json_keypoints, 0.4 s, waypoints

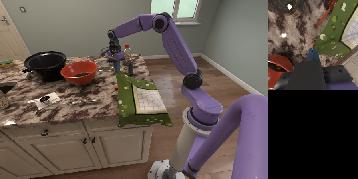R 543 -7 137, -2 0 -100, -100 0 2, 2. Camera 33 472 524, 48 -62 -62, -79 -61 0
{"arm": {"points": [544.9, -6.5, 256.7, 553.8, -6.8, 136.5, 531.8, -6.8, 136.9]}}

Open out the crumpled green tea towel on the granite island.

{"arm": {"points": [557.6, -7.1, 277.2, 570.1, -7.3, 157.2, 545.5, -7.2, 157.2]}}
